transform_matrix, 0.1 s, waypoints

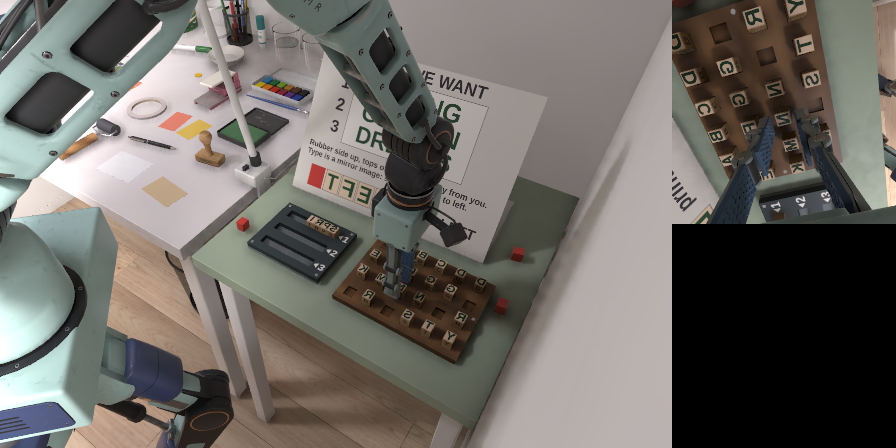R 514 97 48, 0 -1 -100, -71 -70 1, 28. Base. Camera 316 -364 673, 14 69 -71, 98 -21 -1
matrix: 0.701 -0.713 -0.001 0.514 -0.713 -0.701 -0.011 0.097 0.007 0.008 -1.000 0.048; gripper: 0.028
base: 0.000 0.000 0.000

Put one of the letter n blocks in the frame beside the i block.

matrix: 0.700 -0.714 0.014 0.514 -0.714 -0.700 -0.012 0.097 0.018 -0.001 -1.000 0.041
base: 0.000 0.000 -0.001
